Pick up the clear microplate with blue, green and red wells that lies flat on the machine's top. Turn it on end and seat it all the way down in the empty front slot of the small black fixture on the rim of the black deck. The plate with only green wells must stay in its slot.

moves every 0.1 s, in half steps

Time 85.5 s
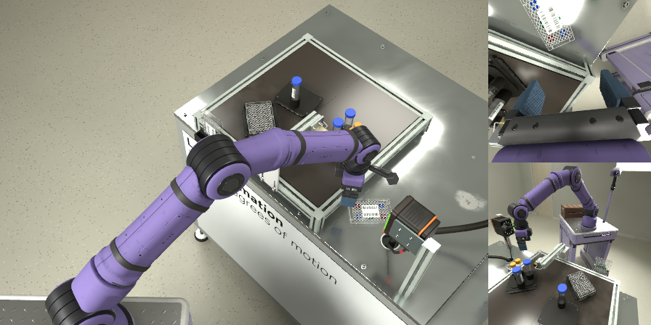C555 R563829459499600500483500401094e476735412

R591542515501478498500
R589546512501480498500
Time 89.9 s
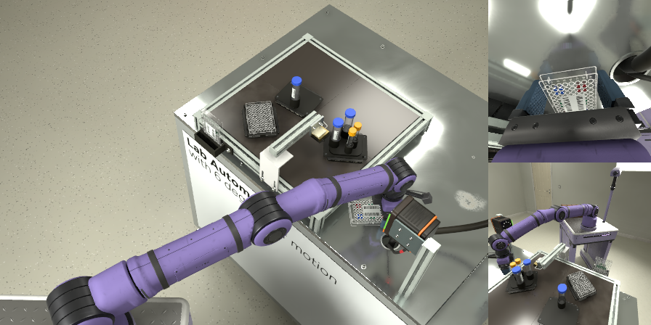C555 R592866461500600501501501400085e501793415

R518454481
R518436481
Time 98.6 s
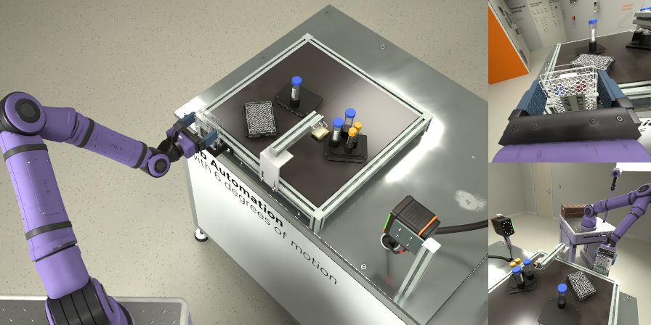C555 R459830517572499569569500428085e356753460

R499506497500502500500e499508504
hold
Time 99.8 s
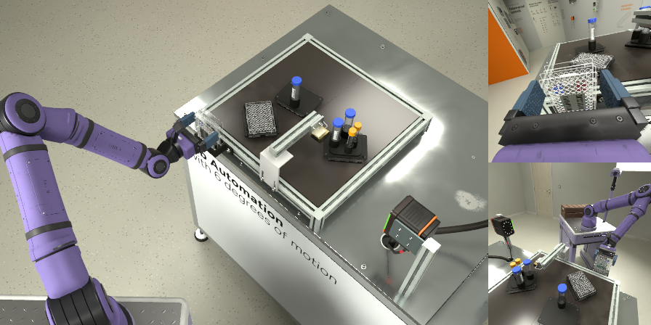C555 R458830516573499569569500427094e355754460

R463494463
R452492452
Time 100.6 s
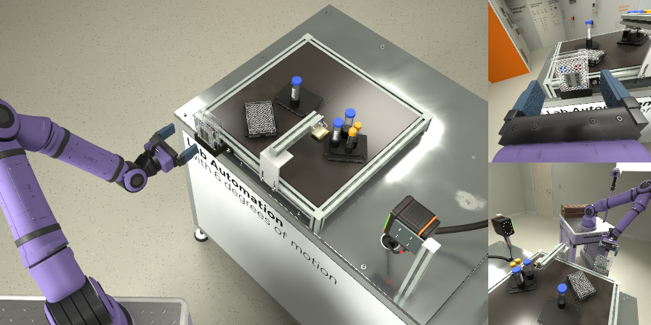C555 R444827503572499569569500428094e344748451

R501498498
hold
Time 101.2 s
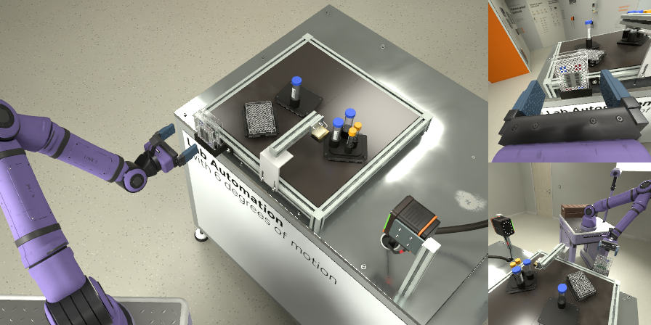C555 R444827503572499569569500428094e344748451

hold
hold
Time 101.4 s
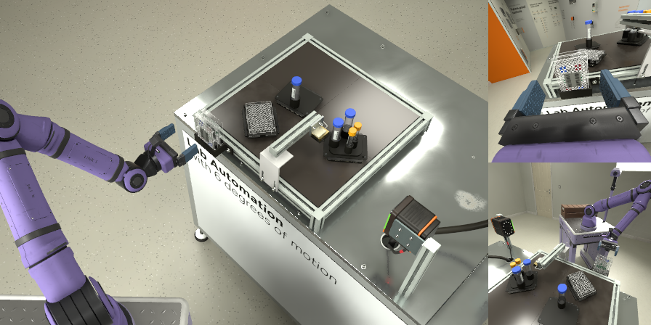C555 R444827503572499569569500428094e344748451

done
